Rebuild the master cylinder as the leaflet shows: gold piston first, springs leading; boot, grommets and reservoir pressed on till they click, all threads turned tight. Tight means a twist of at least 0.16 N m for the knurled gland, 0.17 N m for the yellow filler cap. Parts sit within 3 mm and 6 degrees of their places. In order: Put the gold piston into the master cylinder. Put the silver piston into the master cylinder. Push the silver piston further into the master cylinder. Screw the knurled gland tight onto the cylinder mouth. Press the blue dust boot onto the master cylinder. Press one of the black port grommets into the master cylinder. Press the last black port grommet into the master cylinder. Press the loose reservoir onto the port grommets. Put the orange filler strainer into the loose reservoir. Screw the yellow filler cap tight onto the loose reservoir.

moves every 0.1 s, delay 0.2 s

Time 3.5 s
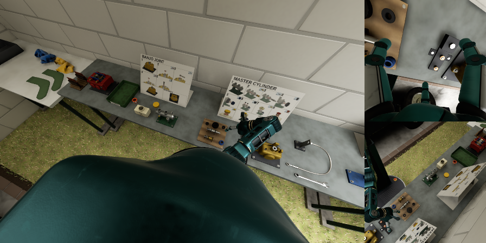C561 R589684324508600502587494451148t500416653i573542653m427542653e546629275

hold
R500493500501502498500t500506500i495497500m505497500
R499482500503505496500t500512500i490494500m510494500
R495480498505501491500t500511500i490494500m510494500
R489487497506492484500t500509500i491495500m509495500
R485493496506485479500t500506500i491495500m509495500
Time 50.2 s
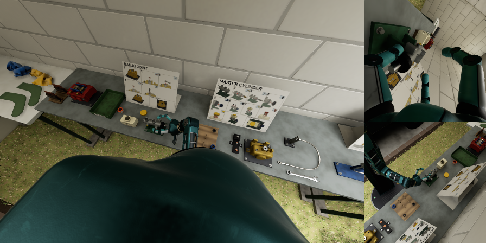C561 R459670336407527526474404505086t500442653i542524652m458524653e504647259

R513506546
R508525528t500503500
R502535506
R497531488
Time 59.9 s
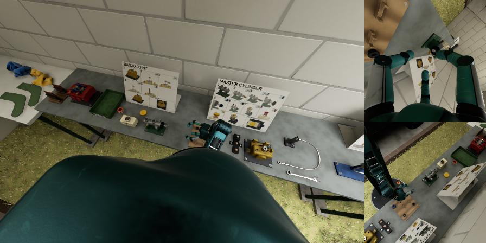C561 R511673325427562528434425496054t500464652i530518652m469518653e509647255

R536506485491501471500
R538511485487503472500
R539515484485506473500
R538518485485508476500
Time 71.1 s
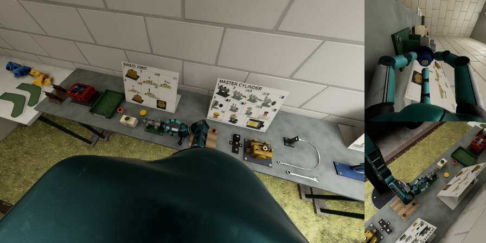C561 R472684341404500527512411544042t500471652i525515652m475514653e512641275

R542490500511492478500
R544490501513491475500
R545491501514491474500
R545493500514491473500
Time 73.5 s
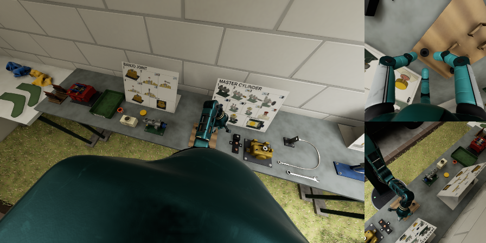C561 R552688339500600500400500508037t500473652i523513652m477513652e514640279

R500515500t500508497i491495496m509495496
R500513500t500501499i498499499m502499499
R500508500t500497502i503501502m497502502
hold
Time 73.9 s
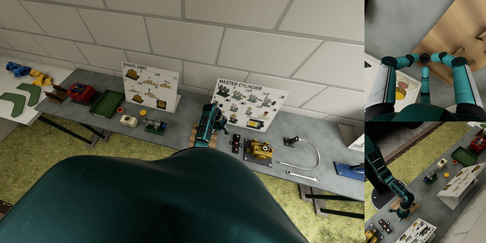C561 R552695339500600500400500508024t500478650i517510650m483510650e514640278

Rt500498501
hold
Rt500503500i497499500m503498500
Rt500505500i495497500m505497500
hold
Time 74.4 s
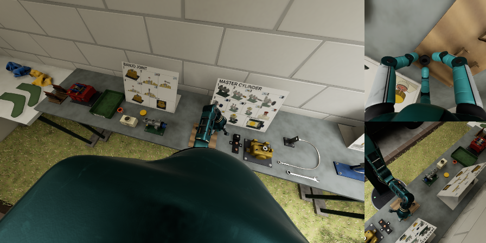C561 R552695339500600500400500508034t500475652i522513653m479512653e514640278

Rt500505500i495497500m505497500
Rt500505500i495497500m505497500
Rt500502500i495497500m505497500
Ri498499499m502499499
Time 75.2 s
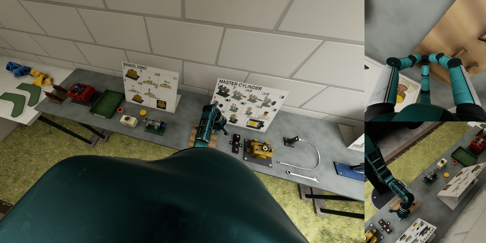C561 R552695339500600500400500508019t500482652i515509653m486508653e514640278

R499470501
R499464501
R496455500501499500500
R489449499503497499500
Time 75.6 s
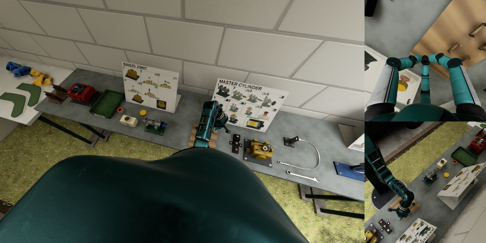C561 R552683339501600500400501508017t500482652i515509652m486508652e514639279

R472455498508494498500
R455466497513490497500
R445476496516488496500
R441481496517487496500
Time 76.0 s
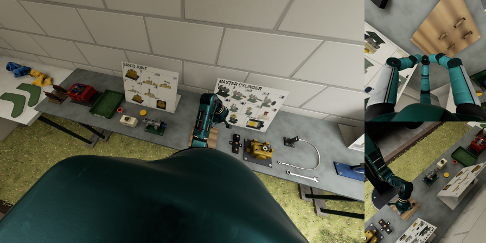C561 R541665339503599512400503499017t500483652i515509652m487508652e509641276

R440483497516487497500
R441484499514486498500
R441486502511486499500
R440487504507486500500
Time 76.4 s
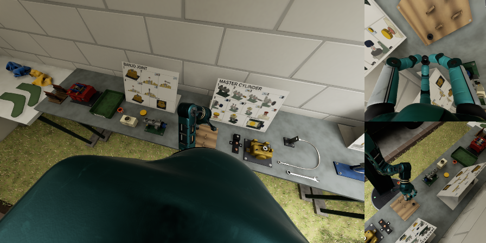C561 R516656338504593535402511482017t500483652i515509652m487508652e501646264

R440488505504485501500
R440490506501485502500
R439495508497485501500
R439501510494485500500
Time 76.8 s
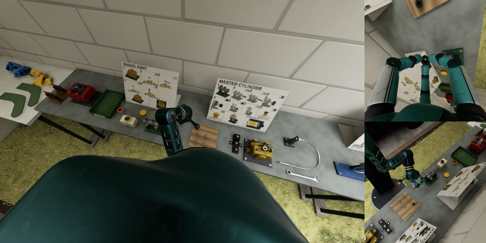C561 R494652340497591542407513465017t500483652i515509652m487508652e496646263

R440508511491486498500
R441513512488486496500
R443518513486487495500
R445521513485488495500
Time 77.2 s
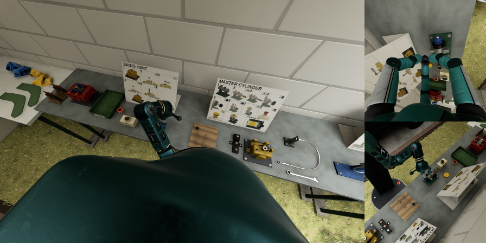C561 R467653344492595531417511446017t500483652i515509652m487508652e486642271

R449522513485489495500
R455520511487490495500
R467515508490492496500
R478509505493495498500t500503499i494495496
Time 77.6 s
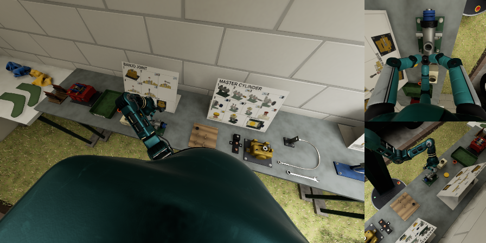C561 R443663349498600506429503429017t500483652i515509652m487508652e470630284

R489504503
R497501501500499500500
hold
Ri495496498
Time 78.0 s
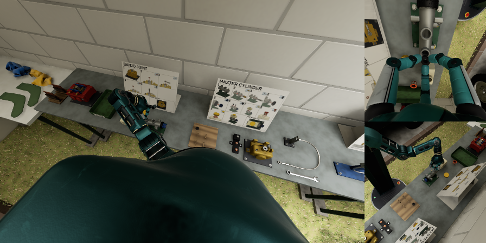C561 R437666350500600500433500426017t500482652i514508652m487508652e465625288

R501501500
R500507500
R500512500
R500514500
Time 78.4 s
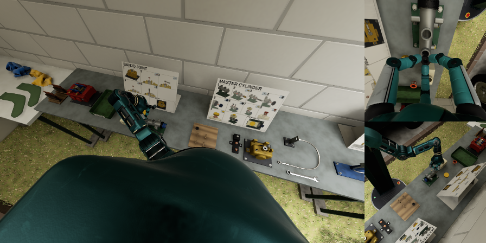C561 R437667350500600500433500426017t500482652i515509652m487508652e466626288

R500513500
R500511499i494495497
R500509500
R500505500i494495497
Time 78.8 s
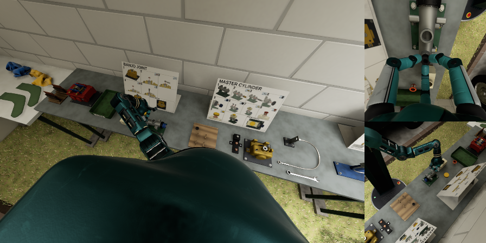C561 R437672350500600500433500426017t500482652i515509652m487508652e466627287

Ri495495497
Ri495495497
Ri494495497
R501501500t500503499i495496498m504497498
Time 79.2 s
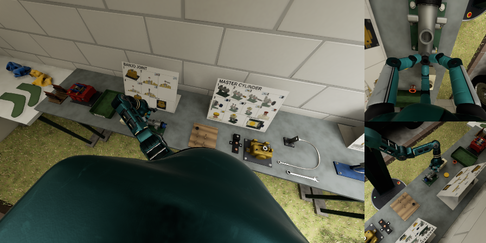C561 R436673350500600500433500426018t500481652i515509652m486508652e466627287

Rt500501499i498498499m501499499
Rt500499500i500500499m499500500
Ri501500500
Rt500498500i501501500m499501500
Rt500498500i502501500m498501500
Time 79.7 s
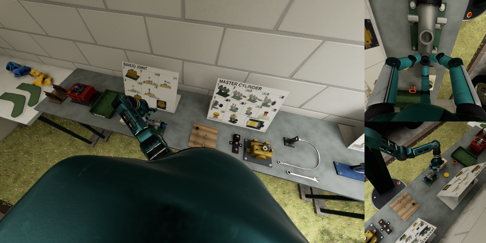C561 R437673350500600500433500426021t500480652i516509652m485509653e466627287

Rt500498500i502501500
hold
Rt500501500
R500496500t500501500
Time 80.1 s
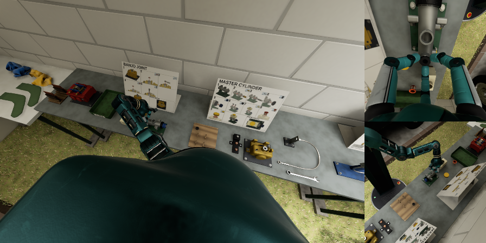C561 R437674350500600500433500426026t500477653i519511652m483510653e466627287

R500493500m498501500
R500491500
R500492500t500499500
hold
hold
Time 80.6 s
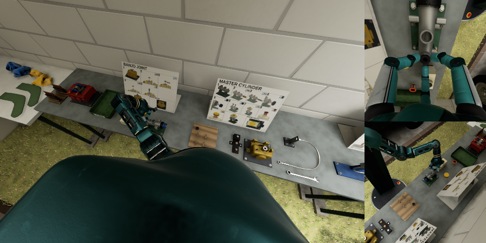C561 R437671350500600500433500426027t500478652i519511652m481511653e466627287

R501500500
hold
Rt500503500i498499500m503498500
R500500500t500505500i496498500m505497500
Rt500505500m505497500
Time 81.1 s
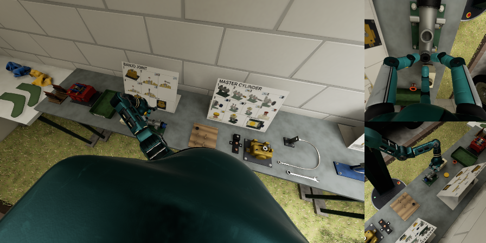C561 R437670350500600500433500426027t500478653i518511652m481511653e466626287

Rt500505500i496498500m505497499
Rt500505500i496498500m505497499
Rt500505500i496498500m505497500
Rt500505500i496497500m504498500
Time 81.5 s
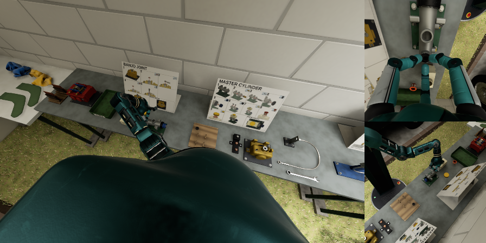C561 R437670350500600500433500426016t500484653i515508652m487508653e466626287

Rt500505500i496497500m504498500
Rt500505500i496497500m505497500
Rt500505500i495497500
Rt500504500i495497500m504498500
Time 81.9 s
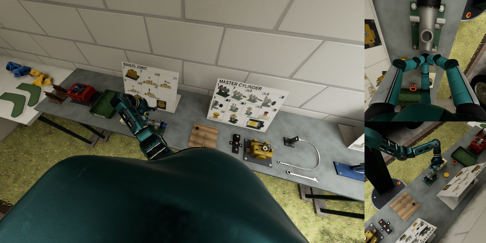C561 R437670350500600500433500426002t500491653i509505653m492505653e466626287

R500502500t500503499i497498499m504498498
R500505500t500506497i494496496m508496496
R500506500
R501507499t500512494i486492492m515491491
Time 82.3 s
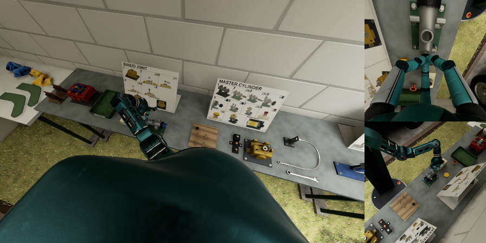C561 R437671350500600500433500426000t500492653i507504653m493504653e466626287

R501509499t500521487i475486481m526485480
R501511499t500528481i468481471m534481470
R501514499
R501516499i469482472
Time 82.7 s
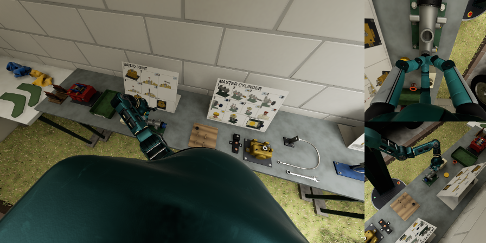C561 R436671351499600501433501426000t500494652i506503652m495503653e466627288

R500500502500500500500
hold
R499501503
hold
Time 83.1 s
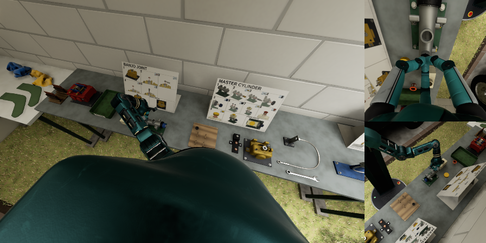C561 R436671351499600502433501426000t500494652i506503652m495503653e466627287

hold
hold
R502491498499500500500t500526482i470483473m532482472
R506482497500501500500t500514489i481489484m520488483
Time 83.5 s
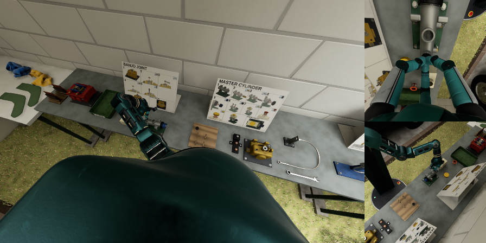C561 R436671351499600502433501426000t500494652i506503652m495503652e466627287

R520481496506505503500t500494497i502501496m499501495
R536486494512509506500t500484500i515509501m484509500
R551490492517513509500t500482502i516509502m484509502
R560492492520515510500
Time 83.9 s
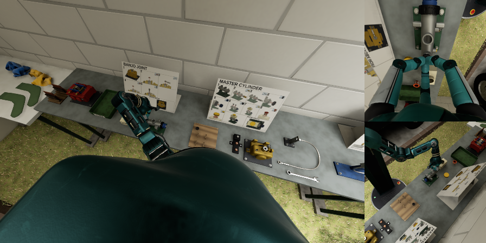C561 R445664349495599510428504431006t500488650i509505650m491505650e472632282

R563497493518516508500m494504501
R563502494513517505500
R561508495507517503500
R560513496501516501500
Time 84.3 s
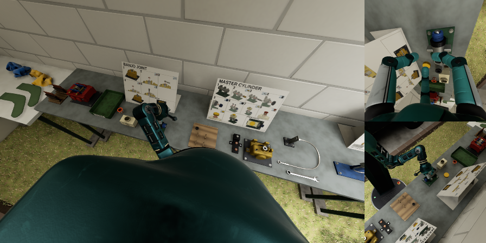C561 R470662347489593536413509451034t500474653i522513653m478513653e488643268

R559517496496515499500
R558521496491515499500
R556526497486515499500
R553528498482515500500
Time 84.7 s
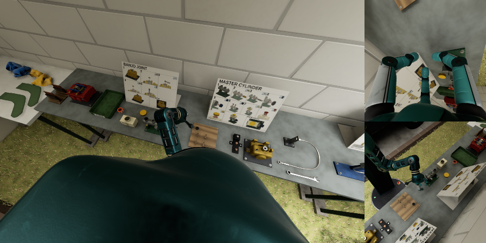C561 R493668345495593536405507469035t500474653i522513653m478513653e495645263

R549528498481513500500
R543526498483511500500
R533520499487509500500
R522513499491506500500
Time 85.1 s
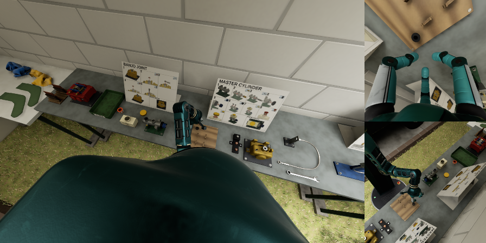C561 R515680343500599511401501488035t500474653i522513653m478513653e500643271

R511506499495503499500
hold
hold
hold
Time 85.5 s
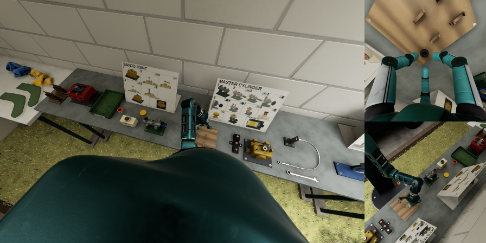C561 R523685343500600499400500495035t500474653i522513653m478513653e503641278

R500507500
R501514501
R501517501
R500516501
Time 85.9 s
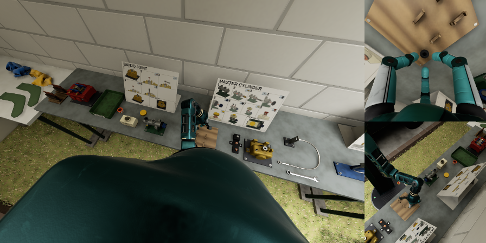C561 R523687343500600499400500495035t500474653i522513653m478513653e503641277

R500515500
R500513499
R500508500
hold
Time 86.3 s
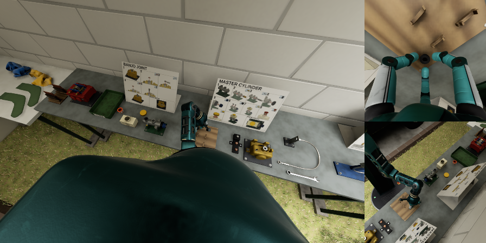C561 R523695343500600499400500495035t500474653i522513653m478513653e503641277

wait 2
Rt500506500i495497500m505497500
hold
Rt500506500i495497500m505497500
Rt500506500i495497500m505497500
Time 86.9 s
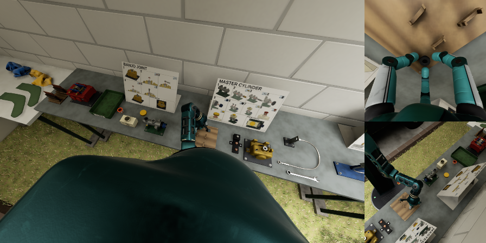C561 R523695343500600500400500495029t500478653i520512653m480512653e503641277

Rt500506500i495497500m505497500
Rt500502499i497499499m502499499
Rt500505497i493496496m506496496
Rm507496496
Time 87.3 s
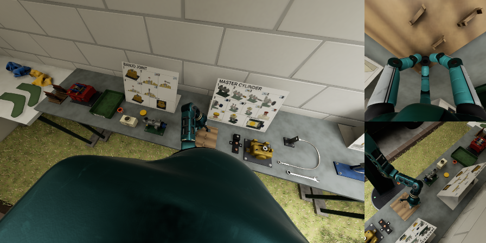C561 R523695343500600500400500495020t500482654i516509654m484509654e503641277

R500495500
R500486500
R495478500502498500500t500505498
R487474500505495500500
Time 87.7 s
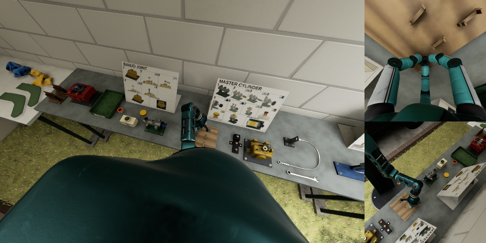C561 R523694343500600500400500495018t500483653i515508652m485509652e503641277

R475471499510492499500
R463468499515488498500
R455468500516484498500
R452469500515483499500
